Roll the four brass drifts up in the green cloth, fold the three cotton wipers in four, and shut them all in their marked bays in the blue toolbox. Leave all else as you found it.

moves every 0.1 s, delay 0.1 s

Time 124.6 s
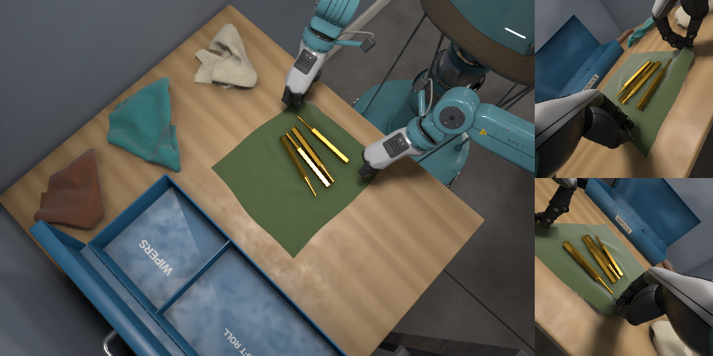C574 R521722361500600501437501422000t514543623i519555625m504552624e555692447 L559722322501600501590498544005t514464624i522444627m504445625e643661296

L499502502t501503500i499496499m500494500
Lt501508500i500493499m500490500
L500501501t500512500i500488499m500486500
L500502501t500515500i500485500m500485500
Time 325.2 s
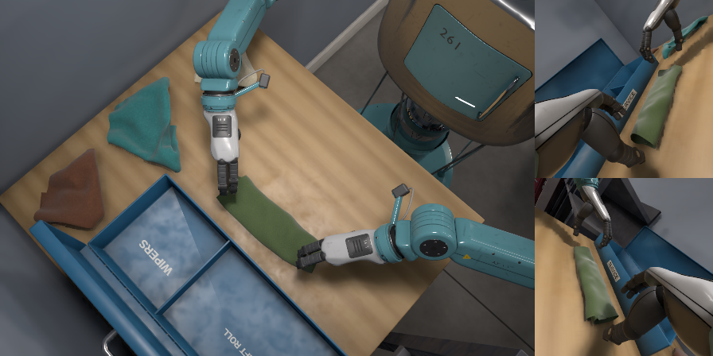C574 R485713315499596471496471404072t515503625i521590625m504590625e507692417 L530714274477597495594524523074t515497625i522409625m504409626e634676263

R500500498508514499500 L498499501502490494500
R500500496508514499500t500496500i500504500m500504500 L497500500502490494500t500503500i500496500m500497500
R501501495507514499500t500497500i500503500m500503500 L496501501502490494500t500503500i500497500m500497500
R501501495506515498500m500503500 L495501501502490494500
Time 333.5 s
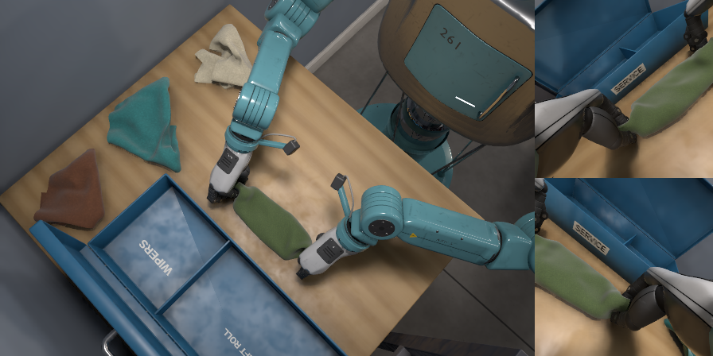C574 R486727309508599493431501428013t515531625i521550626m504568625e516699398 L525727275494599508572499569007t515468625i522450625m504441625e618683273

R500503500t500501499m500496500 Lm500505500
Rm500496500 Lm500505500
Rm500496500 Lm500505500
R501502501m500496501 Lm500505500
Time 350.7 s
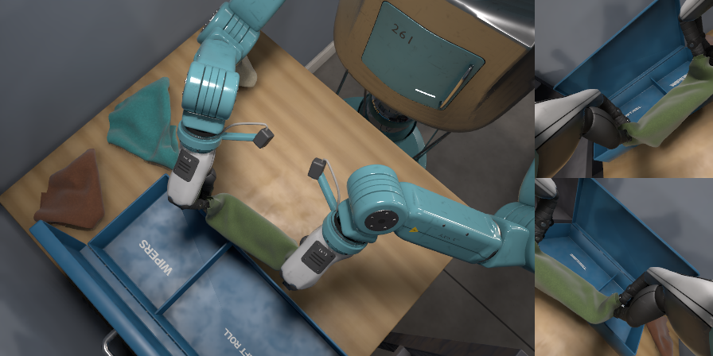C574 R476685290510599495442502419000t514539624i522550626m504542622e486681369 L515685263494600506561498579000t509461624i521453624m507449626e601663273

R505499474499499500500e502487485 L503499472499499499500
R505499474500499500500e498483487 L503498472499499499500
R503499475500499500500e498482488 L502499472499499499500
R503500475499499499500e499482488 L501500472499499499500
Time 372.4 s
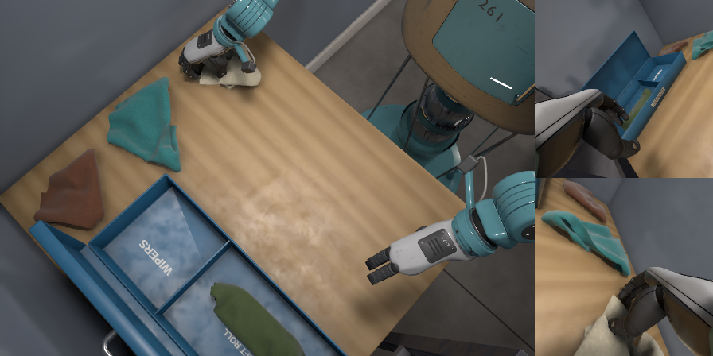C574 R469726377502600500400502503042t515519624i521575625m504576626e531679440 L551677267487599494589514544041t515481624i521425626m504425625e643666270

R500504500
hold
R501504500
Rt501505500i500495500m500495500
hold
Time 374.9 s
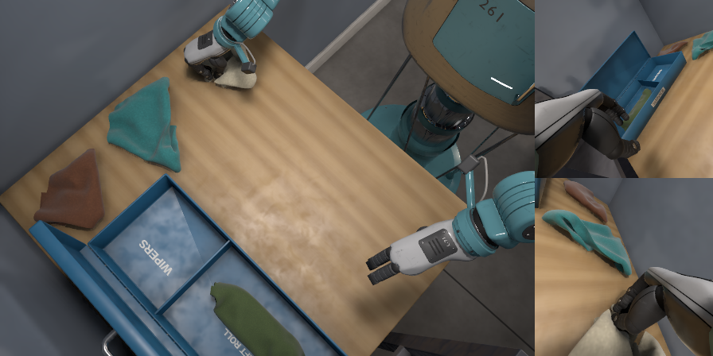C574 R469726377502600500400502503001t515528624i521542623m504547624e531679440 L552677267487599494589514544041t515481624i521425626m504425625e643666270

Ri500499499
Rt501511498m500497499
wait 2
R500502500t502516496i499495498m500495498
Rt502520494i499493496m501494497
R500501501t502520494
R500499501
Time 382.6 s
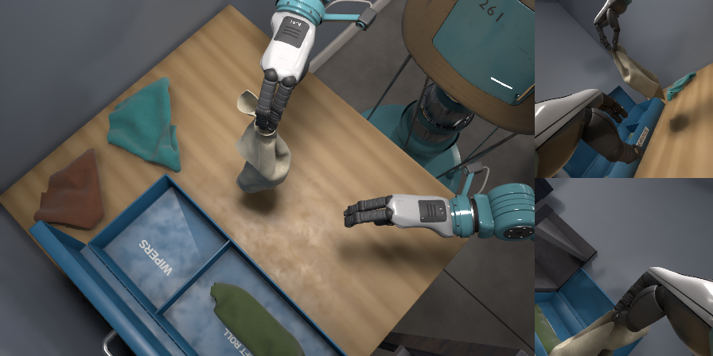C574 R504639308476576440471436429000t515531624i518545623m505546625e511667407 L545687286443582499582557501056t515489624i521418626m504418625e663676277

hold
hold
hold
hold
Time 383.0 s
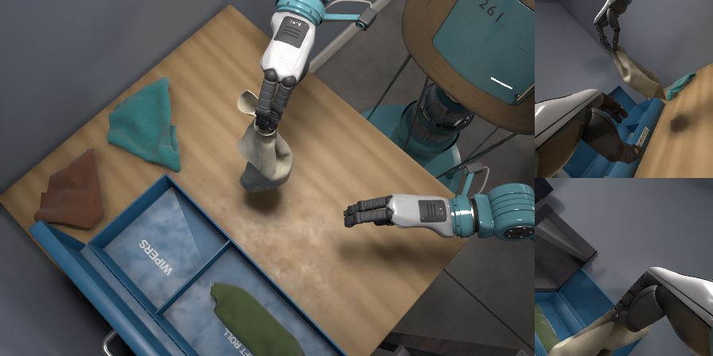C574 R504639308476576440471436429000t515531624i518545623m505546625e511667407 L545687286443582499582557501056t515489624i521418626m504418625e663676277

hold
hold
hold
hold
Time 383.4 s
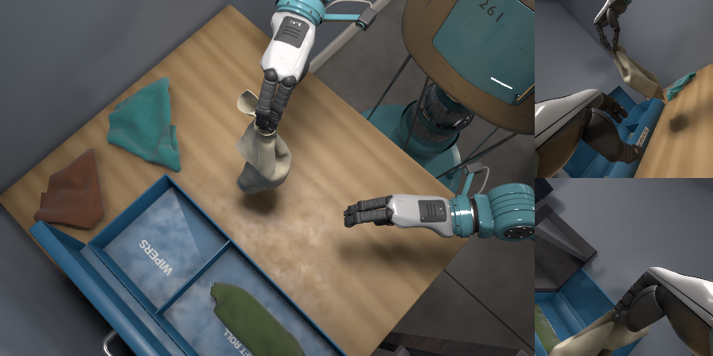C574 R504639308476576440471436429000t515531624i518545623m505546625e511667407 L545687286443582499582557501056t515489624i521418626m504418625e663676277

hold
hold
hold
hold
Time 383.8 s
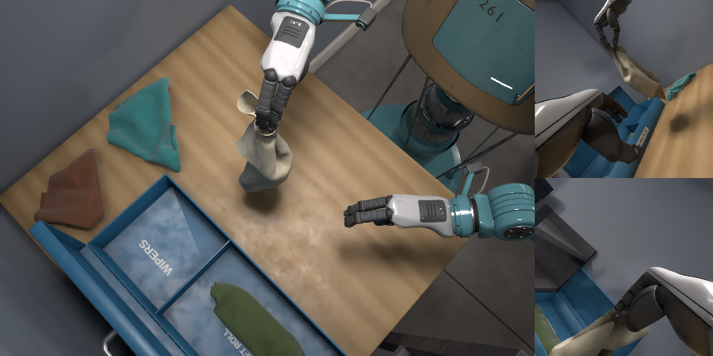C574 R504639308476576440471436429000t515531624i518545623m505546625e511667407 L545687286443582499582557501056t515489624i521418626m504418625e663676277

hold
hold
hold
hold
hold
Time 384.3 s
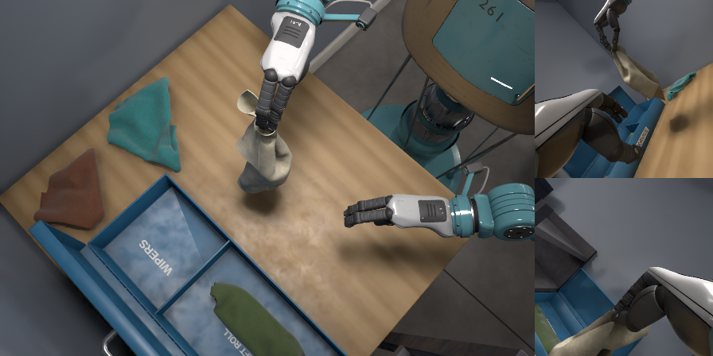C574 R504639308476576440471436429000t515531624i518545623m505546625e511667407 L545687286443582499582557501056t515489624i521418626m504418625e663676277

hold
R500499499 L499500499503500499500
R501499499 L497500498507500497500
R502498498 L496500497510499495500
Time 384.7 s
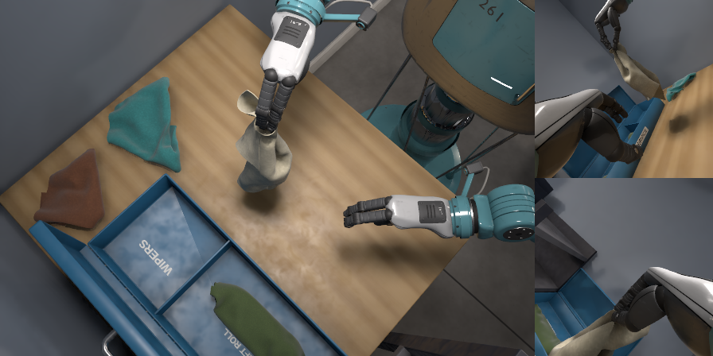C574 R504639308476576440471435429000t515531624i518545623m505546625e511667407 L545688285444583502583555504056t515489624i521418626m504418625e662675276

R503497497 L494500497513499494500
R503497497 L494500497515499494500
R503497497 L494500497515498495500
R503496497 L494500497515498496500
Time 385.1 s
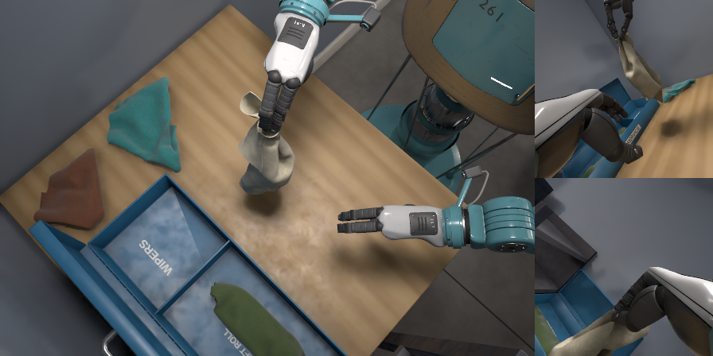C574 R505638307476576440471436429000t515531624i518545623m505546625e511666404 L543688285451585519587546516056t515489624i521418626m504418625e658673274

R503496498 L494501497515498496500t500499500m500501500
R503497498 L494501497515498497500
R503497497 L494502498515498498500
R503497497 L495501498515497498500
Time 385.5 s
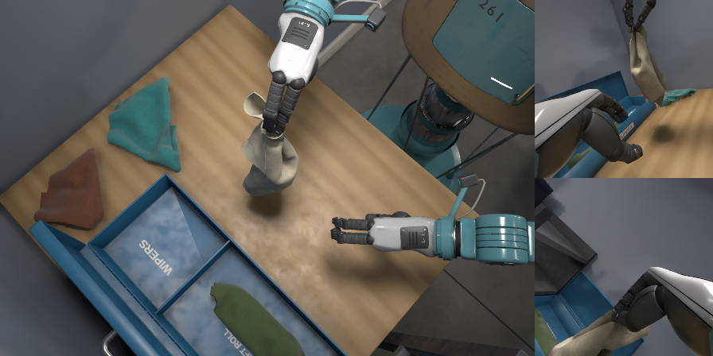C574 R507636306476576440471436429000t515531624i518545623m505546625e511666402 L540688284455581536589537528055t515488624i521418626m504418625e655672273

R503497497 L495501498515497499500t500499500
R503497497 L495502498516497500500i500501500
R503497497 L495503498516497500500
R503497498 L495503499515497501500
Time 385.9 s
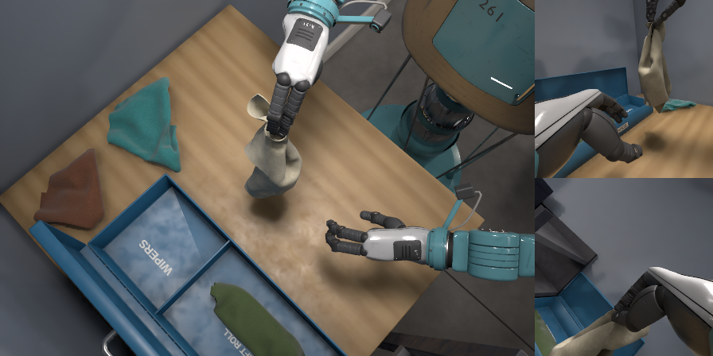C574 R508635304476576440471436429000t515531624i518545623m505546625e511665400 L538689284454572552588528539055t515488624i521418626m504418625e653673274

R503496498 L495503500515497502500
R503496497 L495503500515496502500
R503497497 L495503500515496502500
R503497497 L495503501515496503500
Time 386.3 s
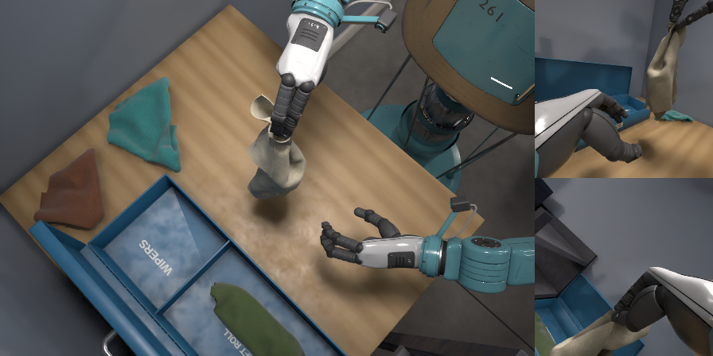C574 R509633303476576440471436429000t515531624i518545623m505546625e511664398 L536689285449557564585520549054t515488624i521419626m504418625e652676277

R503497498 L495504501515496503500t500499500
R503497498 L495504501514496504500
R503496497 L494504502514496504500
R503496497 L494504502514495505500
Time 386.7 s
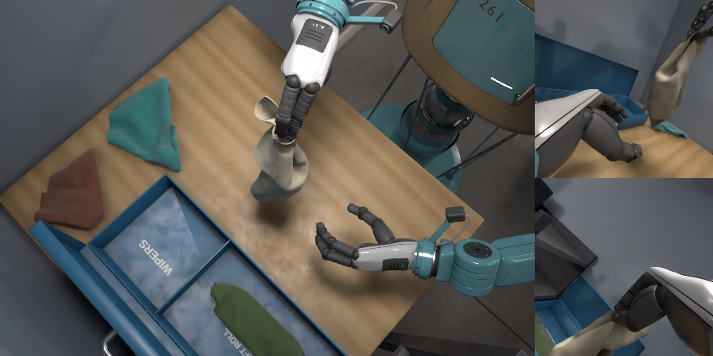C574 R510632302476576440471436429000t515531624i518545623m505546625e511664395 L533690286442539572581513558054t515487624i521419626m504418625e650680282

R503497497 L495504503514495505500
R503497497 L495504503514495506500i500501500m500501500
R503497497 L494504504514496506500
R503497498 L494504504514496506500
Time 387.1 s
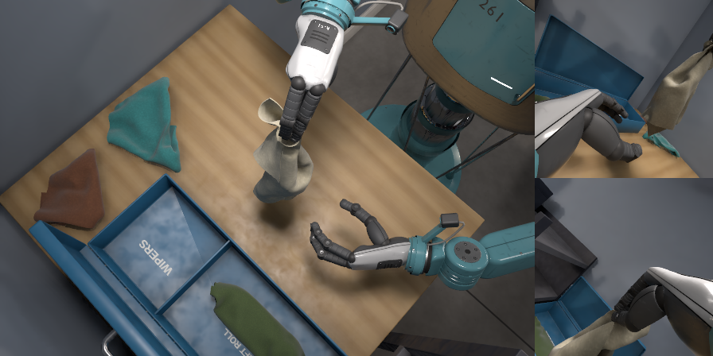C574 R512631301476576440471436429000t515531624i518545623m505546625e511663393 L531691287435519574576507565053t515487624i521419626m504419625e648685290

R503497498 L494504504513495507500
R503497498 L494504504512495507500
R502498498 L495504504510496506500
R501498498 L496503503508497504500
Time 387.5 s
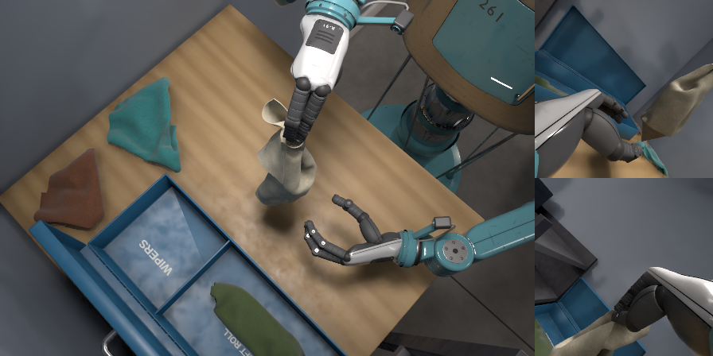C574 R513629300476576440471436429000t515531624i518545623m505546625e511662391 L528692289430500571571502570053t515487624i521420626m504419625e644690300

R501498498 L498502502505498503500
L499501502
L500501501501499500500
hold
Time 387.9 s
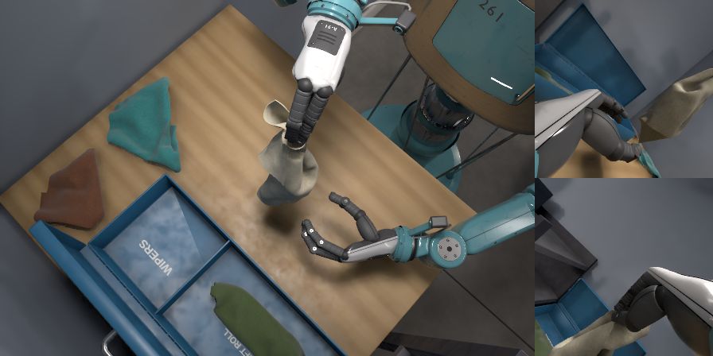C574 R513629300476576440471436429000t515531624i518545623m505546625e511662391 L527692289428494569570500572053t515487624i521420626m504419625e643691304

hold
hold
hold
hold
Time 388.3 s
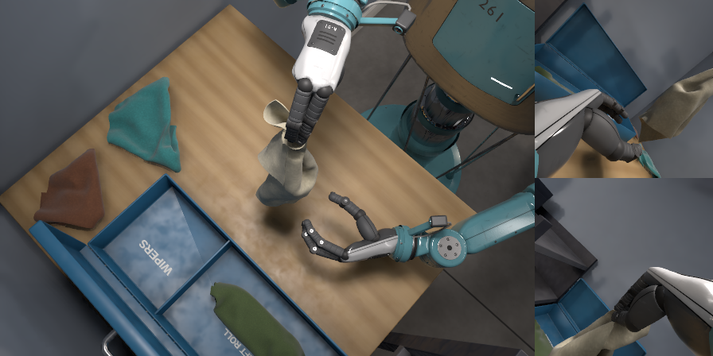C574 R513629300476576440471436429000t515531624i518545623m505546625e511662391 L527692289428494569569499572053t515487624i521420626m504419625e643691304

hold
hold
hold
hold
hold
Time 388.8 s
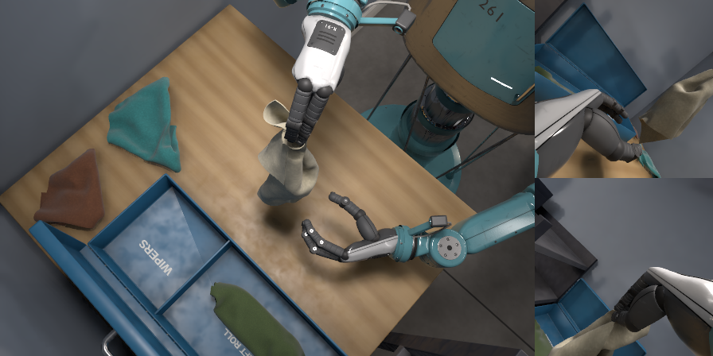C574 R513629300476576440471436429000t515531624i518545623m505546625e511662391 L527692289428494569569500572053t515487624i521420626m504419625e643691304

hold
hold
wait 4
L496500502
L491501505
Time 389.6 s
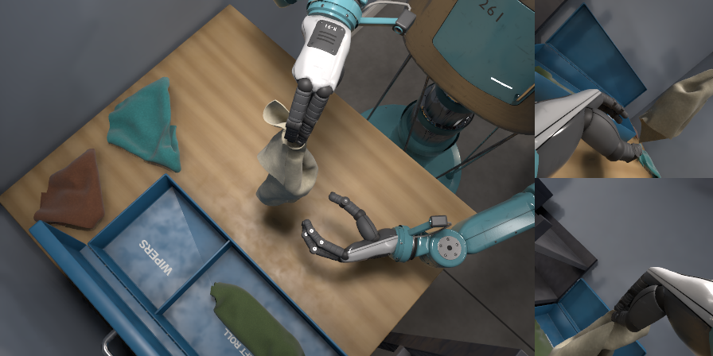C574 R513629300476576440471436429000t515531624i518545623m505546625e511662391 L527692289428494569569499572053t515487624i521420626m504419625e643691304

L486502508500500501500
L483503510
L481503511
L481503510
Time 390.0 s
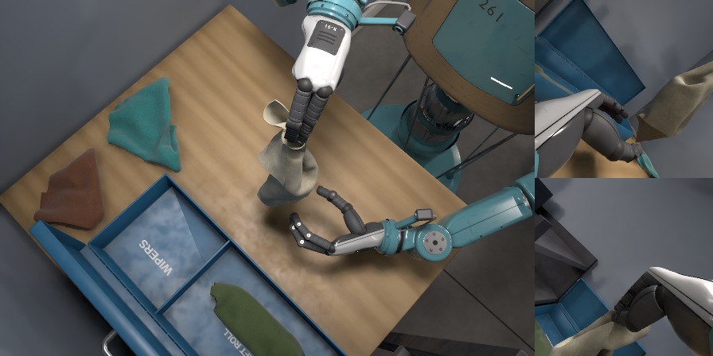C574 R513629300476576440471436429000t515531624i518545623m505546625e511662391 L520693293428494569569500572053t515487624i521420626m504419625e636690307

L481503510500500500500
L482503511e484495501
L484502510e487494498
L486503508500500500500e488495498
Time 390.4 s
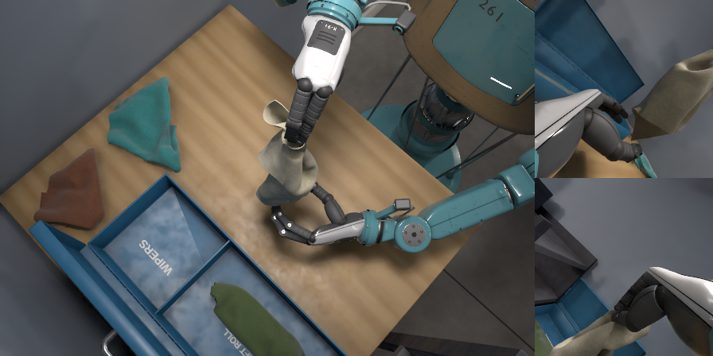C574 R513629300476576440471436429000t515531624i518545623m505546625e511662391 L512694298428493569570500572053t515487624i521420626m504419625e629688308

L489502506e490496499
L492502504500500500500e493497499
L496500502
hold
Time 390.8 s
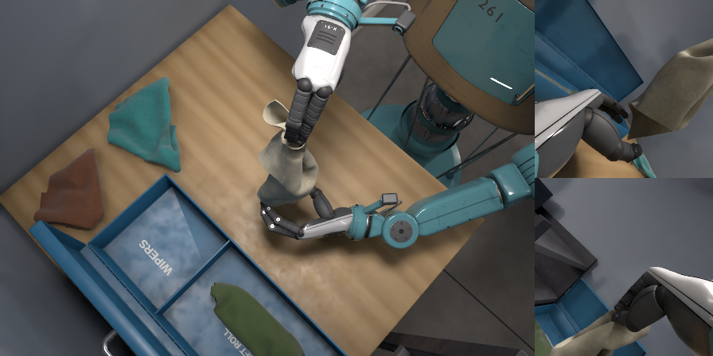C574 R513629300476576440471436429000t515531624i518545623m505546625e511662391 L509695300428493570570500572053t515487624i521420626m504419625e626687308

hold
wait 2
R500500500500502500500 L501500501
R501500500500505500500 L502500502
R501500500500508500500 L503501503e506501496
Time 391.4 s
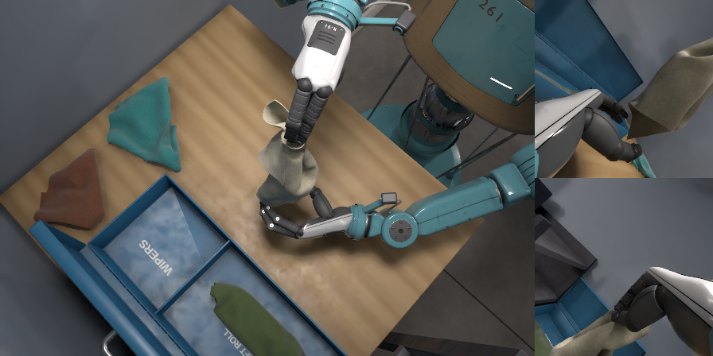C574 R513629300475576441470435430000t515531624i518545623m505546625e512662389 L509695300428493570570500572053t515487624i521420626m504419625e626687308

R501500500500510500500 L504501503e507502495
R501500499500511500500 L505500503e507502498
R501500499500511500500 L505500504e507503501
R502499499500511500500 L505500504
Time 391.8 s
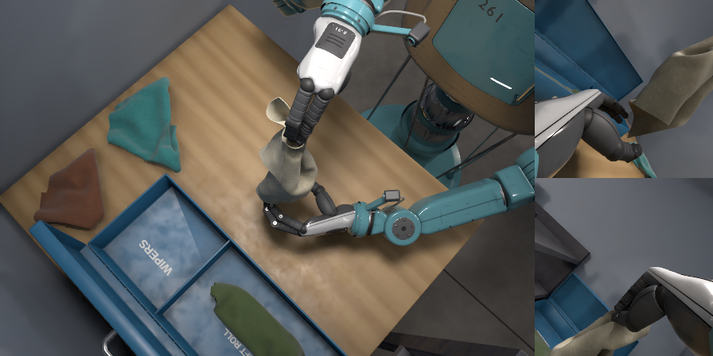C574 R513629300466576445460435435000t515531624i518545623m505546625e514662384 L511695301428493570570500572053t515487624i521420626m504419625e629688307

R502500499501511500500 L505501504
R501500499501512501500e503495487 L504501504
R501500499500511501500 L504500504
R500500500500511500500 L504500505
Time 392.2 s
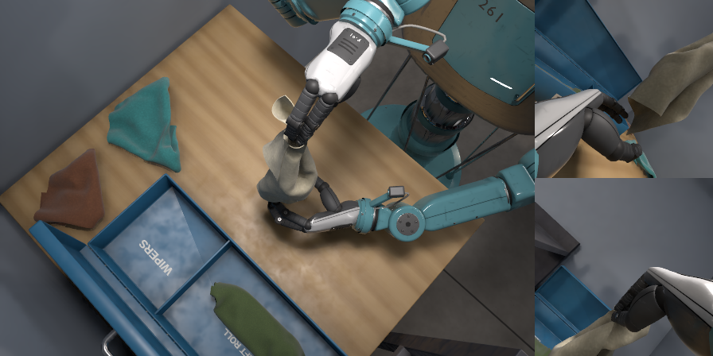C574 R513629299457576452450435442000t515531624i518545623m505546625e516660378 L513695303428493569570500572053t515487624i521420626m504419625e632689308

R501500499500511500500 L505501505
R501500499500511500500 L505500504
R501500499500511500500 L504500504t500499500i500501500
R501500499500511500500 L502500505m500501500
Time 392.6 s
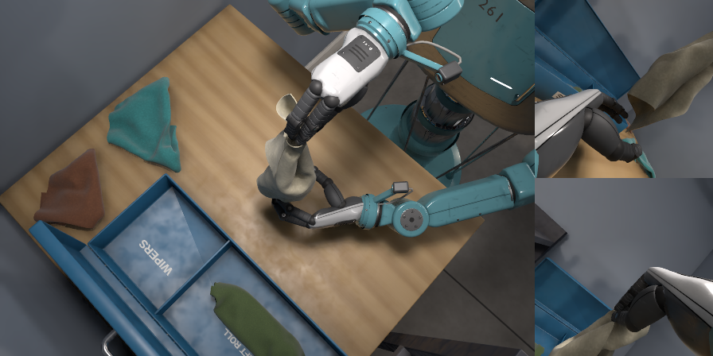C574 R513629300450576459441436451000t515531624i518545623m505546625e519658372 L515695305428493569570500572053t515487624i521420626m504419625e634690308

R501500499500512500500 L500501505
R501500499501511500500 L498500505t500496500i500503500m500502500
R501500499500511500500 L496500505t500499500i500501500m500501500
R500500499500511500500e513500486 L496500505t500496500i500503500m500502500
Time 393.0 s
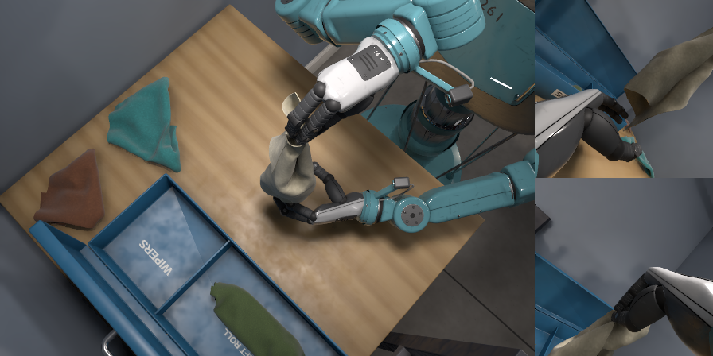C574 R513629299444577468434436461000t515531624i518545623m505546625e522655366 L515695307428493570570500572049t515485624i521421626m504421626e634690310

R500500499500511500500e522508484 L496500504t500499500i500501500m500501500
R500500499500510500500e525510485 L496500504t499500500
R501500499500509501500e522508488 L497500503t500501500i500499500
R501500499501507501500 L498500502
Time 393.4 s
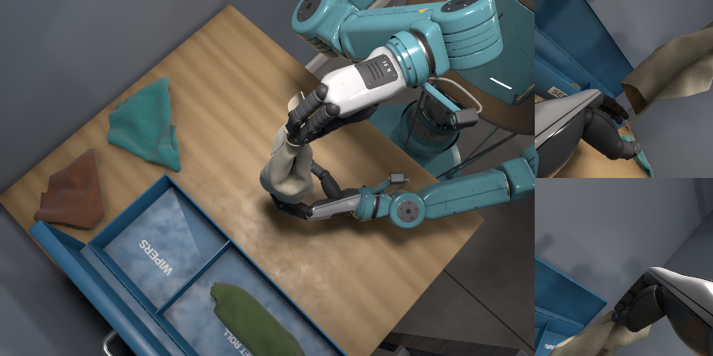C574 R513629299440577477429436472000t515531624i518545623m505546625e531659360 L513695309428493570570500572047t515484624i521423626m504422625e632690311

R500500500501505500500e509502495 L498500502
R500500500500502500500
hold
R500500500
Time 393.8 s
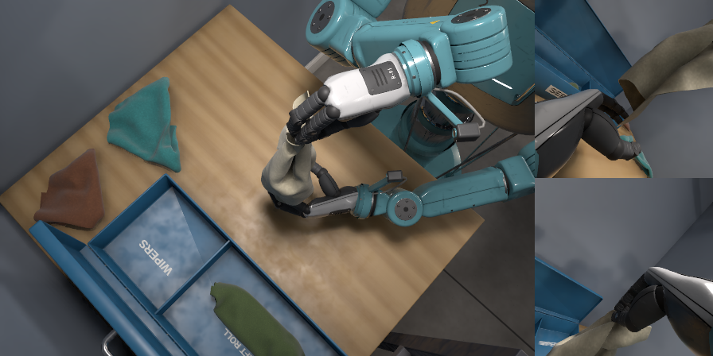C574 R513629299439577481427436476000t515531624i518545623m505546625e534659359 L512695310428493570570500572048t515484624i521422626m504422625e632690311

hold
hold
hold
hold
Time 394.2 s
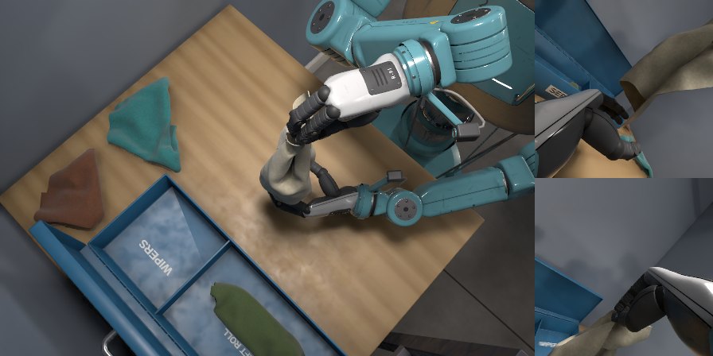C574 R513629299439577480427436476000t515531624i518545623m505546625e534659359 L512695310428493570570500572048t515484624i521422626m504422625e632690311

hold
hold
hold
hold
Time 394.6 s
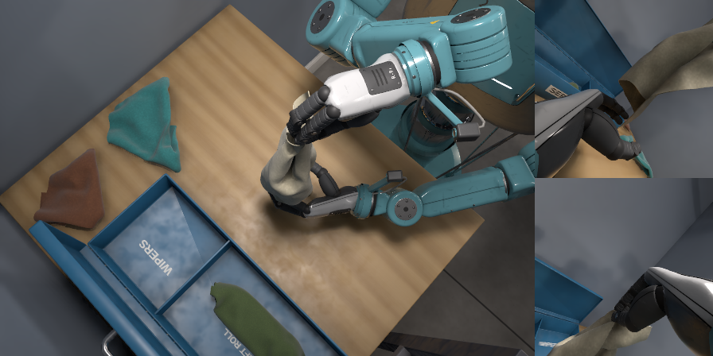C574 R513629299439577480427436476000t515531624i518545623m505546625e534659359 L512696310428493570570500572048t515484624i521422626m504422625e632690311

hold
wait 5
L499499498i500501500
L497499495t500496499i500504499m500502499
L496499494t500498500i500503500m500503500
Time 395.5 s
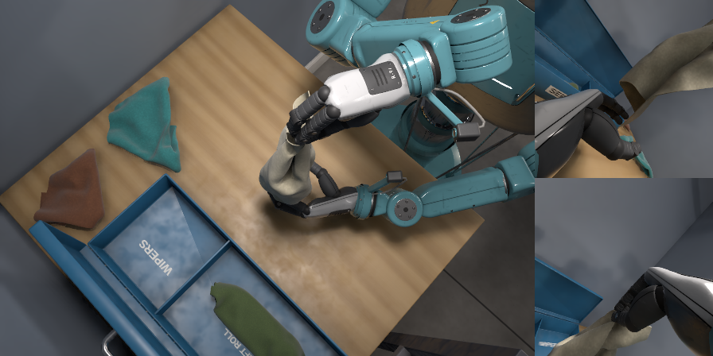C574 R513629299439577480427436476000t515531624i518545623m505546625e534659359 L512695309428493570570500572046t515484624i521423626m504422625e631690311

L496498495t500495500i500506500m500508500
L497498496m500504500
L498499497t500496500i500506500m500505500e500498494
Lt500496500i500505500m500504500
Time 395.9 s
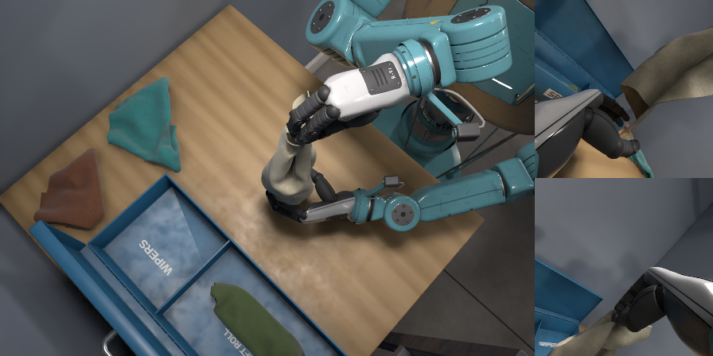C574 R513629299439577480427436476000t515531624i518545623m505546625e534659359 L510695307429493570570500572036t515479624i521429626m504428625e630689309

Li500503500m500504500
Lt500497500
L500500500i500503500
Lt500493498i500507498m500502499
Lt500497500i500506500m500505500
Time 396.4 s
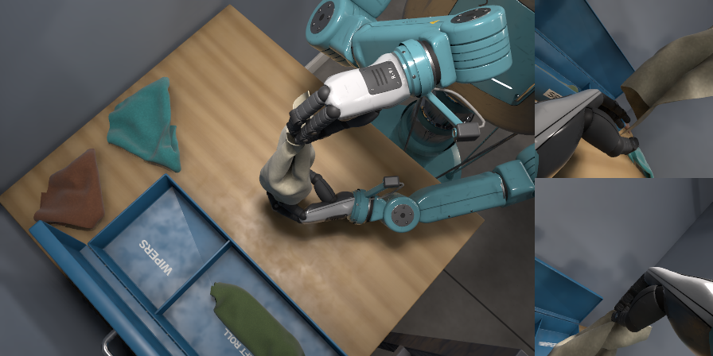C574 R513629299439577480427436476000t515531624i518545623m505546625e534659359 L510695307428493570570500572028t515476624i521433626m504432625e630689309

Lt500497500i500505500
hold
Lt500497501i500505500m500505500
Li500505500m500505500
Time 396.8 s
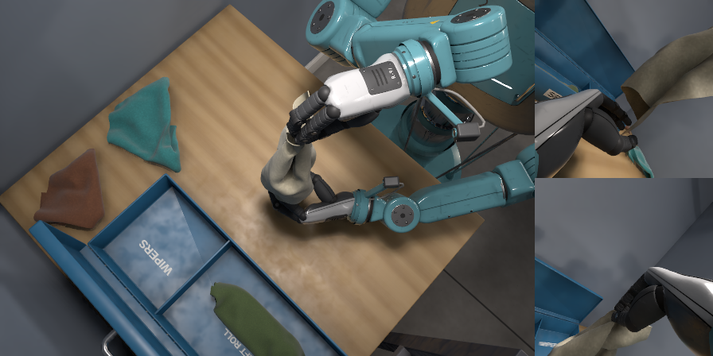C574 R513629299439577480427436476000t515531624i518545623m505546625e534659359 L510695307428493570570500572019t515472624i521439625m504437625e630689309

Lt500496500i500505500m500505500
Lt500495500i500505500m500505500
Lt500494500i500506500m500505500
Li500505500m500505500
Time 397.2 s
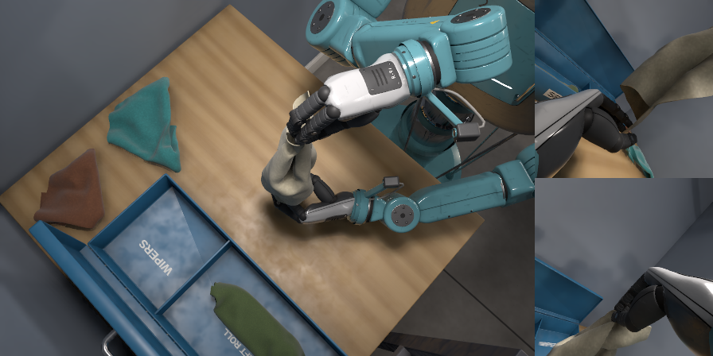C574 R513629299439577480427436476000t515531624i518545623m505546625e534659359 L510695307428493570570500572009t516467624i521445626m504443625e630689309

Lt499495500m500505500
Lt499495500i500505499m500505500
Lt500494500i500505499m500505500
Lt500493500m500506500
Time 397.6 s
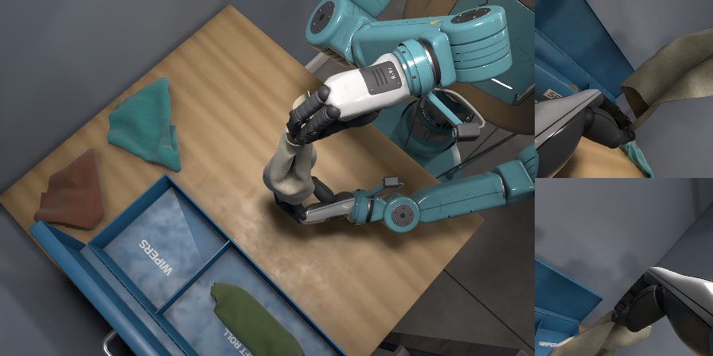C574 R513629299439577480427436476000t515531624i518545623m505546625e534659359 L510695307428493570570500572000t515463625i521449626m504448626e630689309

Lt500493499i500503499m500502499
Lt501488496i499507497m501505497
Lt501481493i498511495m501507496
Lt502478492i498514494m501509496
